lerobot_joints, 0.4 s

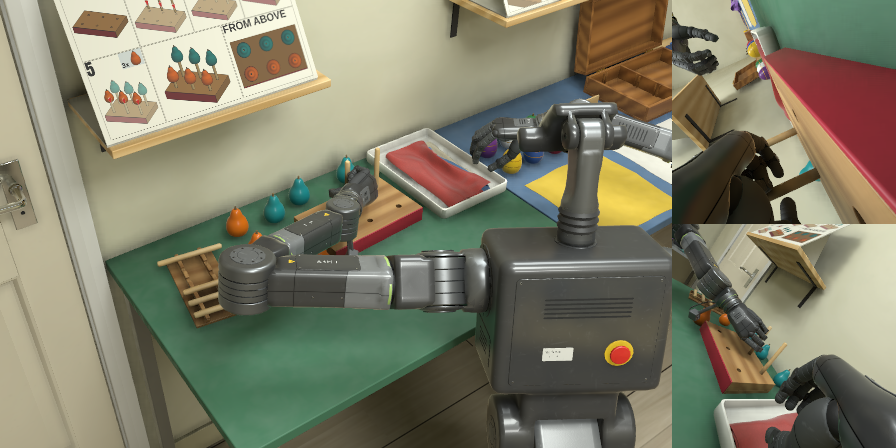R joints 112 34 -86 96 130 -36 -38, 542 55 127, 6 49 -87, 10 86 50, 26, tips 15 26 125, 21 67 126, 4 68 125, -12 68 122, -27 69 109. L joints 64 99 -60 135 -1 -25 14, 529 366 78, 87 41 -29, -43 90 -2, 13, tips 18 -27 106, 18 -66 108, 6 -44 74, -10 -41 65, -22 -39 59. Torso joints 108. Base. Camera -870 431 1083, 78 -2 -62, -3 -100 0
{"right_j1.pos": 112.1, "right_j2.pos": 34.0, "right_j3.pos": -86.3, "right_j4.pos": 95.6, "right_j5.pos": 129.6, "right_j6.pos": -35.9, "right_j7.pos": -37.9, "right_grip.pos": 28, "right_thumb_x.pos": 15.1, "right_thumb_y.pos": 26.0, "right_thumb_z.pos": 124.8, "right_index_x.pos": 20.9, "right_index_y.pos": 67.4, "right_index_z.pos": 125.6, "right_middle_x.pos": 4.0, "right_middle_y.pos": 67.6, "right_middle_z.pos": 125.5, "right_ring_x.pos": -12.5, "right_ring_y.pos": 68.2, "right_ring_z.pos": 121.9, "right_little_x.pos": -27.4, "right_little_y.pos": 69.4, "right_little_z.pos": 109.0, "left_j1.pos": 64.3, "left_j2.pos": 99.2, "left_j3.pos": -59.5, "left_j4.pos": 135.3, "left_j5.pos": -1.1, "left_j6.pos": -24.9, "left_j7.pos": 13.9, "left_grip.pos": 13, "left_thumb_x.pos": 17.7, "left_thumb_y.pos": -27.3, "left_thumb_z.pos": 106.5, "left_index_x.pos": 17.7, "left_index_y.pos": -66.4, "left_index_z.pos": 107.6, "left_middle_x.pos": 6.4, "left_middle_y.pos": -43.8, "left_middle_z.pos": 74.1, "left_ring_x.pos": -9.9, "left_ring_y.pos": -40.5, "left_ring_z.pos": 65.2, "left_little_x.pos": -21.6, "left_little_y.pos": -38.6, "left_little_z.pos": 59.3, "t1.pos": 107.7, "forward.pos": 0.0, "left.pos": 0.0, "turn_left.pos": 0.0}

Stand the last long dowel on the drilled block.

{"right_j1.pos": 112.1, "right_j2.pos": 34.1, "right_j3.pos": -86.3, "right_j4.pos": 95.6, "right_j5.pos": 129.6, "right_j6.pos": -35.9, "right_j7.pos": -37.9, "right_grip.pos": 28, "right_thumb_x.pos": 15.1, "right_thumb_y.pos": 26.0, "right_thumb_z.pos": 124.8, "right_index_x.pos": 20.9, "right_index_y.pos": 68.1, "right_index_z.pos": 125.5, "right_middle_x.pos": 4.3, "right_middle_y.pos": 67.1, "right_middle_z.pos": 125.3, "right_ring_x.pos": -12.3, "right_ring_y.pos": 67.7, "right_ring_z.pos": 121.7, "right_little_x.pos": -27.5, "right_little_y.pos": 69.5, "right_little_z.pos": 108.9, "left_j1.pos": 65.4, "left_j2.pos": 107.5, "left_j3.pos": -54.9, "left_j4.pos": 142.2, "left_j5.pos": 7.7, "left_j6.pos": -25.8, "left_j7.pos": 15.5, "left_grip.pos": 12, "left_thumb_x.pos": 17.7, "left_thumb_y.pos": -27.6, "left_thumb_z.pos": 106.4, "left_index_x.pos": 17.7, "left_index_y.pos": -65.8, "left_index_z.pos": 107.5, "left_middle_x.pos": 6.4, "left_middle_y.pos": -43.8, "left_middle_z.pos": 73.5, "left_ring_x.pos": -10.0, "left_ring_y.pos": -40.0, "left_ring_z.pos": 65.6, "left_little_x.pos": -21.3, "left_little_y.pos": -38.6, "left_little_z.pos": 59.4, "t1.pos": 107.7, "forward.pos": 0.0, "left.pos": 0.0, "turn_left.pos": 0.0}
